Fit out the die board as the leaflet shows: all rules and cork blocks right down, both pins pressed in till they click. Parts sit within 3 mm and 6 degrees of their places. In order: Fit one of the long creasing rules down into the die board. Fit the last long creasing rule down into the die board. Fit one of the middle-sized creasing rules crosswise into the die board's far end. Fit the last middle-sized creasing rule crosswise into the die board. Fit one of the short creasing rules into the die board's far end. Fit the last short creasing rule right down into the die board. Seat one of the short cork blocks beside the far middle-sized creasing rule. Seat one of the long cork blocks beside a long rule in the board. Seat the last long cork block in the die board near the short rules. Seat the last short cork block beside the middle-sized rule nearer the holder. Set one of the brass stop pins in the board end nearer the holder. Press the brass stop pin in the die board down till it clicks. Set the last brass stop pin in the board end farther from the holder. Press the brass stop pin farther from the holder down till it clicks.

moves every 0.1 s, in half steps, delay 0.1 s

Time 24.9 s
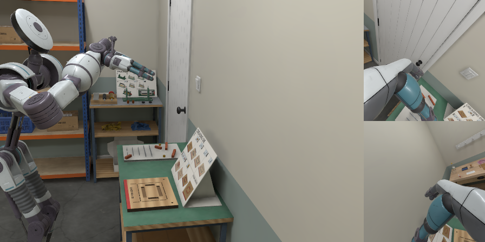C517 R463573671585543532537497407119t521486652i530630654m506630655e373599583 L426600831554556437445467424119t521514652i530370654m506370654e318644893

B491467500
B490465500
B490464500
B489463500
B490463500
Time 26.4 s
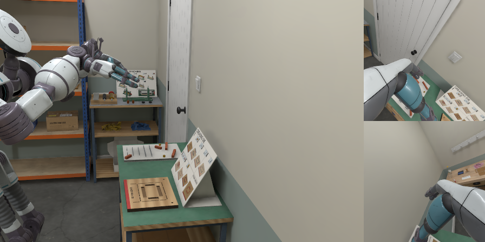C517 R451573632585543532537497407119t521486652i530630654m506630655e360599544 L414599792554556437445467424119t521514652i530370654m506370654e305643854

hold
hold
hold
hold
hold
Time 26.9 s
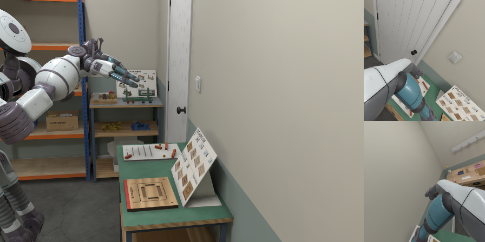C517 R451573632585543532537497407119t521486652i530630654m506630655e360599544 L414599793554556437445467424119t521514652i530370654m506370654e305643854

hold
hold
Li501500500m501500500
Li503500500m502500500
Li503500500m503500500
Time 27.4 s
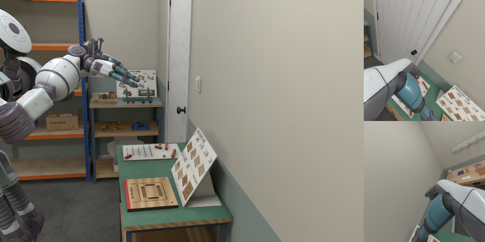C517 R451573632585543532537497407119t521486652i530630654m506630655e360599544 L414599793554556437445467424119t521514652i531371654m506370654e305643854

hold
hold
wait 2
L500490500t500499500i501504501m500501500
L503480500t500496501i501507501m500504500
L511480502t500493501i500509501m500508500
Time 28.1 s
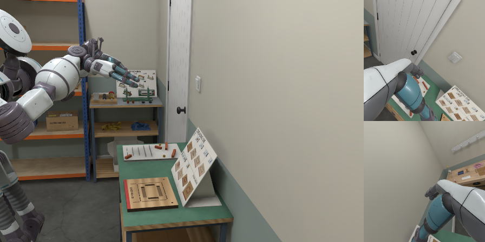C517 R451573632585543532537497407119t521486652i530630654m506630655e360599544 L414597793554556437444467424118t521512652i534375655m509371654e306641855

L522492503501504502500t500491501i500510500m500510500
L538520507505510504500t500490501i500510500m500511500
L549548509511516504500t500490500i500510500m500511500
L556574511515520506500t500489500i500510500m500511500
L557584510518524507500t500490500i500510500m500510500
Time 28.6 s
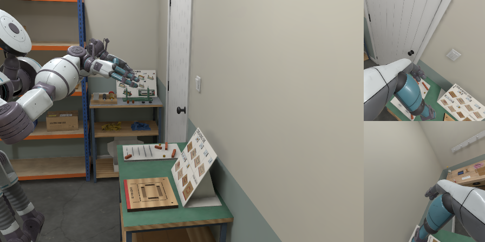C517 R451573632585543532537497407119t521486652i530630654m506630655e360599544 L422603794546561436439469427089t522498654i534390655m509387654e306637856

L557590510520526507500t500490500i500510500m500510500
L556594508522526506500t500490500i500511500m500511500
L556596508522524506500t500490500i500511500m500511500
L553598508524524505500t500490500i500511500m500511500
L552598506524524505500t500491500i500511500m500511500
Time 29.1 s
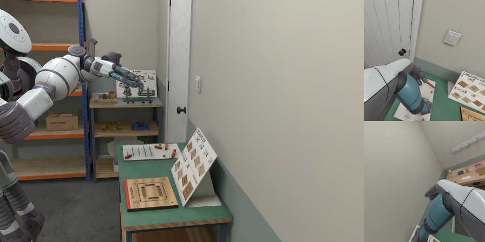C517 R451573632585543532537497407119t521486652i530630654m506630655e360599544 L436627796527575439425477438056t522482654i534407655m509404655e307634857

L548600504525524504500t500491500i500511500m500511500
L547600503526524505500t500490500i500511500m500511500
L544602502528524504500t500489500i500507500m500511500
L543602501528522504500t500489500i500506500m500505500
L540602500528522501500t500490500m500505500
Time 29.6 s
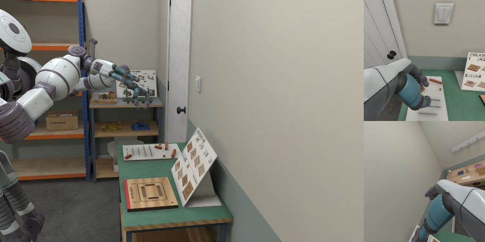C517 R451573632585543532537497407119t521486652i530630654m506630655e360599544 L447653798511588454414485452024t522467654i534423655m509422655e315636855

L537602500528522501500t500493498i499506498m500505498
L532606499531522502500t500499500i500501500m500501500
L529606499531522502500t499500500m501500500
L525606497531520502500t500491498i500503499m500503499
L520600497530518500500t500499500i500499500m500501500
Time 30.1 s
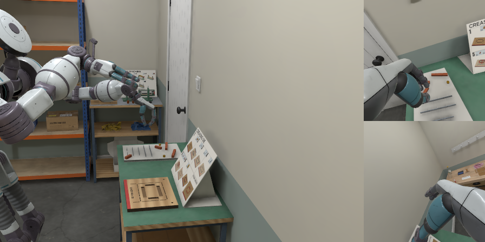C517 R451573632585543532537497407119t521486652i530630654m506630655e360599544 L455680799501597477406493467014t521460653i534426655m509425654e324647848

L515592496529518499500
L509580496523516498500t500504501
L505570496519512499500i500499500
L503558498514508499500
L500546497
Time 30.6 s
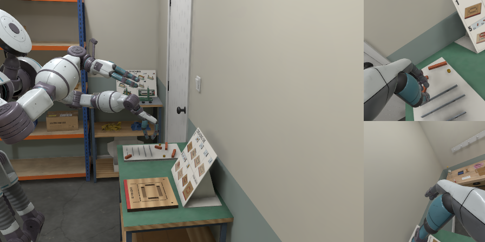C517 R451573632585543532537497407119t521486652i530630654m506630655e360599544 L458702799499600498402499480013t521459653i533425655m509426654e327654843

L500534500
L500524500502500499500
L500512500
hold
hold
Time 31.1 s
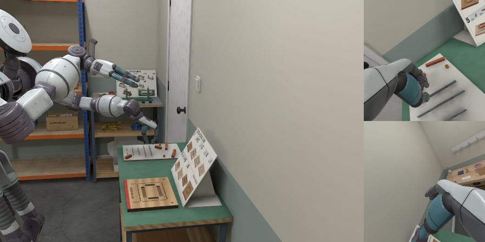C517 R451573632585543532537497407119t521486652i530630654m506630655e360599544 L458708799500600500402500481013t521459653i533425655m509426654e327658842

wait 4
L502508496
L506516491
L509526486
L513530483
L508534487e507512490
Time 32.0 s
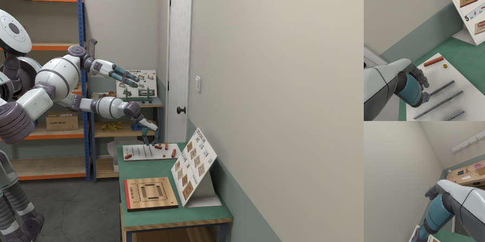C517 R451573632585543532537497407119t521486652i530630654m506630655e360599544 L459712797500600500402500481013t521459653i533425655m509426654e328660840

L504532492
L500524497
L499518498
hold
hold
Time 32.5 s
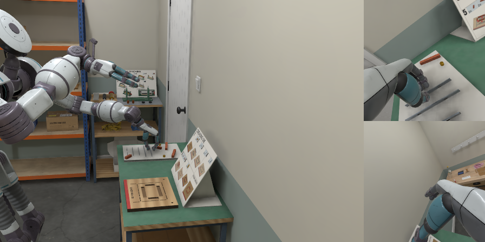C517 R451573632585543532537497407119t521486652i530630654m506630655e360599544 L460719796500600500402500481013t521459653i533425655m509426654e329662838

hold
L501500502498500501500
hold
hold
hold
L502502499502500499500
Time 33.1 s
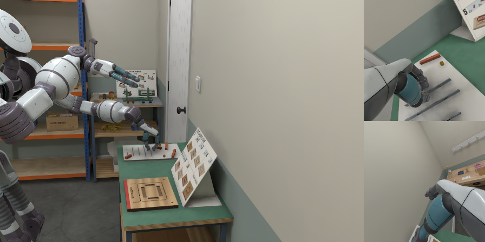C517 R451573632585543532537497407119t521486652i530630654m506630655e360599544 L460719796499600500402499481013t521459653i533425655m509426654e329662838

L502506499
L499508498
L500506500
L500506500
L500506500
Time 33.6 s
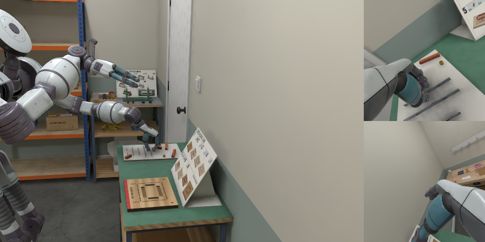C517 R451573632585543532537497407119t521486652i530630654m506630655e360599544 L460720796500600500402500481013t521459653i533425655m509426654e328663837

L500500500
hold
hold
hold
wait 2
L496502498499500498500t500499500i500501500
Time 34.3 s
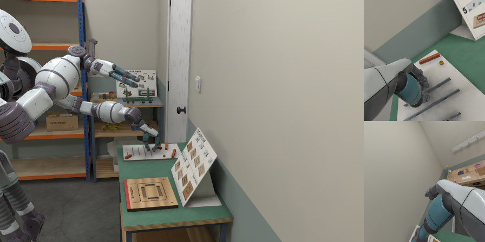C517 R451573632585543532537497407119t521486652i530630654m506630655e360599544 L460720796500600500402500481013t521459653i533425655m509426654e329663837

L495504496t500496500i500505500m500504500
Lt500496500
L497504500t500496500i500506500m500505500
Lt501496500i500506500m500505500
Lt501496500i500505500m500505500
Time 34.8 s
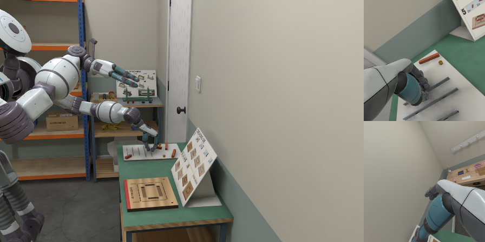C517 R450573632585543532537497407119t521486652i530630654m506630655e360599544 L459720795501600500402501481003t521455653i534431655m509431654e328663838

Lt500496500m500504500
Lt501498499m500500499
Lt501494498i499503498m500501499
Lt501491497i499505498m499503498
Lt501491497
Lt501491497i499505498
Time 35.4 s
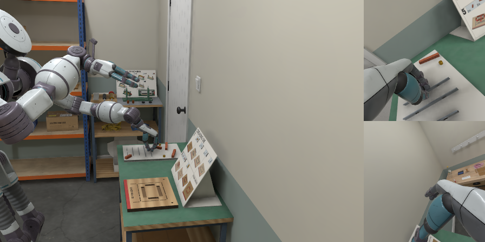C517 R451573632585543532537497407119t521486652i530630654m506630655e360599544 L459720795501600500402500481000t521453653i534434655m509434654e328663838

hold
hold
L500490500
L500476500
L500458497
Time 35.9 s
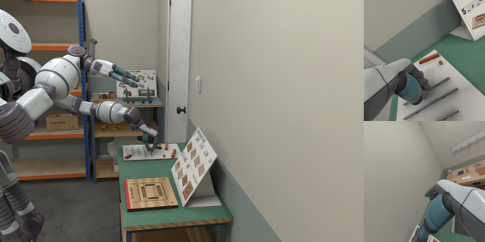C517 R451573632585543532537497407119t521486652i530630654m506630655e360599544 L459720795500600500402500481000t521452653i534434655m508434654e328663838

L500450490
L507452465
L515460436
L522470409
L525476397
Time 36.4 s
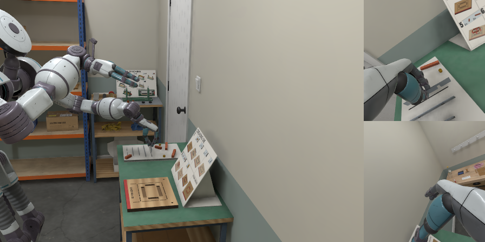C517 R450573632585543532537497407119t521486652i530630654m506630655e360599544 L460709789501600500402501481000t521452653i534434654m508433654e332662837

L525480389502500499500e561530445
L524484388e562528439
L525486389e563528434
L526488387e562528429
L526490387500498497500e560526426
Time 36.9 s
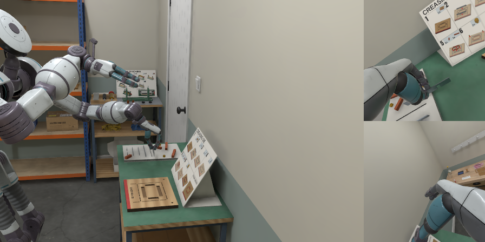C517 R451573632585543532537497407119t521486652i530630654m506630655e360599544 L467704761501600500402501481000t521452653i534434654m508433654e347670821

L526490387e558522424
L524492388e556518421
L524494388e555514420
L527496388e554512418
L526496387e551510415
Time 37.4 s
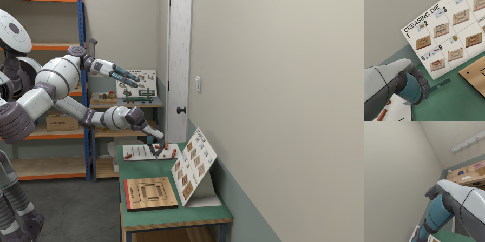C517 R451573632585543532537497407119t521486652i530630654m506630655e360599544 L473702732502600500402502480000t521452653i534434654m508433654e362675801

L524498388500500497500e547508413
L526496387e545502412
L524500388e543500411
L524502388500500497500e541496407
L525504389e537494408
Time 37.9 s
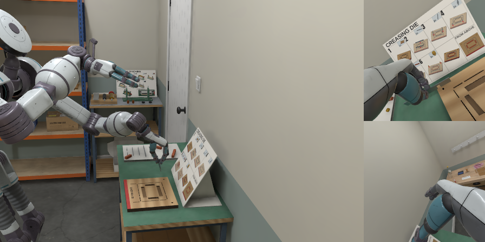C517 R451573632585543532537497407119t521486652i530630654m506630655e360599544 L480701700503600500402503480000t521452653i534434654m508433654e376676774

L525502389e534490408
L523508396e529490411
L521510405500500497500e524490418
L518512417e518490427
L515518429e512492439
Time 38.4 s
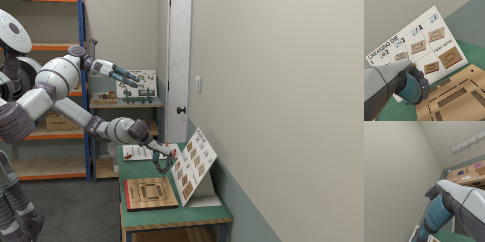C517 R451573632585543532537497407119t521486652i530630654m506630655e360599544 L485703675504600501402504480000t521452653i534434654m508433654e382674755

L512522452
L507528470
L503528488
L501522494
hold
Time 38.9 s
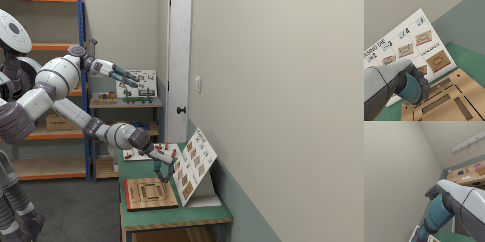C517 R451573632585543532537497407119t521486652i530630654m506630655e360599544 L488709663504600501402505480000t521452653i534434654m508433654e384673744

L498504501
L501500502499500498500t500492498m500504498
hold
L500500500
hold
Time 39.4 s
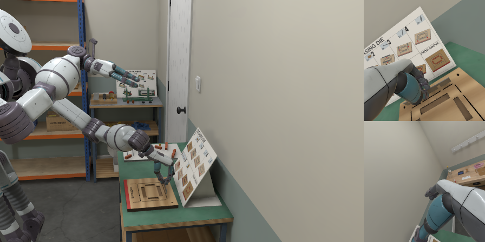C517 R451573632585543532537497407119t521486652i530630654m506630655e360599544 L488711663505600501402505480000t521452653i534434654m509434654e383674744

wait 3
L500502500500498500500
L500506500500494500500
L502510499500492500500
L502510499500494500500
L502510499500496500500
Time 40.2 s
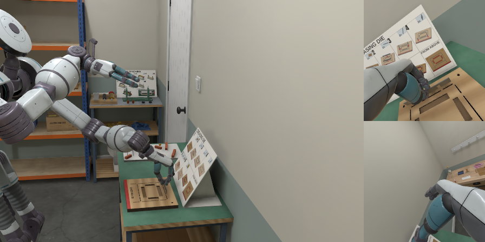C517 R451573632585543532537497407119t521486652i530630654m506630655e360599544 L488712663505600501403505476000t521452653i534434654m509434654e383674743

L500512500
L500512500
L499512498
L499510498
L499510498
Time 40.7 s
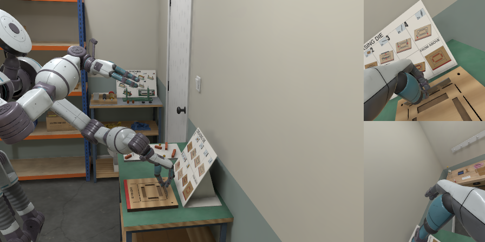C517 R451573632585543532537497407119t521486652i530630654m506630655e360599544 L488715663505600501403505475000t521452653i534434654m509434654e382675742

L500508500
L500506500
L500504500
L500504500
L498504501
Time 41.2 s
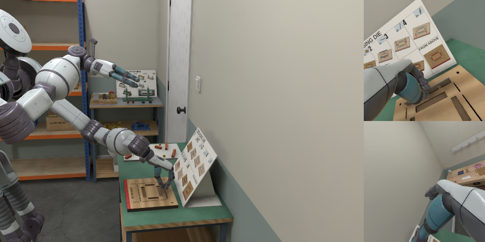C517 R451573632585543532537497407119t521486652i530630654m506630655e360599544 L488716663505600501403505475000t521452653i534434654m509434654e382676741

L500504503
L500504503
L501504502
L500504500501500502500
L499506498503500500500
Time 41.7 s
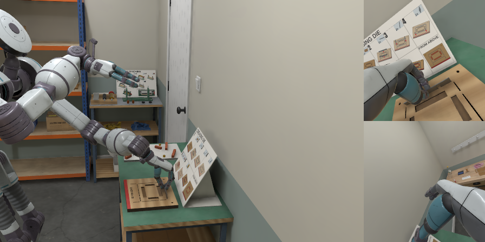C517 R451573632585543532537497407119t521486652i530630654m506630655e360599544 L488718663505600501403505475000t521452653i534434654m509434654e381676742

L500506497503500500500
L500508497503500500500
hold
L500502500
hold
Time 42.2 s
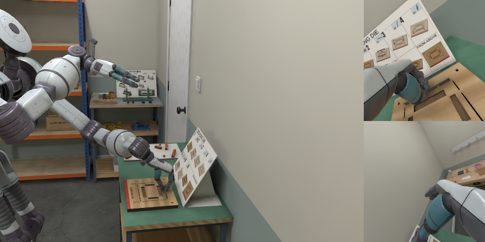C517 R451573632585543532537497407119t521486652i530630654m506630655e360599544 L488719663505600503403505475000t521452653i534434654m509434654e382676740

hold
Lt500496499i499503499m500502499
L500500500t500501500i500501500m500501500
Li500499500m500499500
Lt500501500
Lt500501500i500499500m500499500
Li500498500m500499500
Lt500506500i500494500m500495500
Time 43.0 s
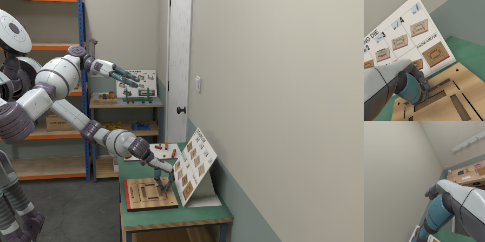C517 R451573632585543532537497407119t521486652i530630654m506630655e360599544 L488719663505600503403505475001t521454653i534433655m509432654e382676740

Lt500507500i500493500m500494500
Lt501507500
Lt501501500
Lt501498500
hold
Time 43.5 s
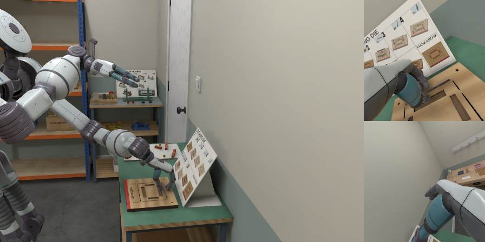C517 R451573632585543532537497407119t521486652i530630654m506630655e360599544 L488719663505600503403505475013t521460653i534426655m509426654e382676740

hold
L500488500t500500501
L500476503
L495464514e507490520
L490464530e505494534
L485466554t500500499e496502555
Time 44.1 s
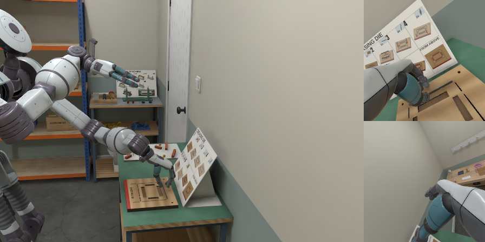C517 R451573632585543532537497407119t521486652i530630654m506630655e360599544 L487714665505600503403506475012t522459654i534426655m509426654e382675742

L479476575e488512571
L473480595500502503500e480514587
L469484605e473514595
L468484611e468510598
L466488612500500503500e464510599
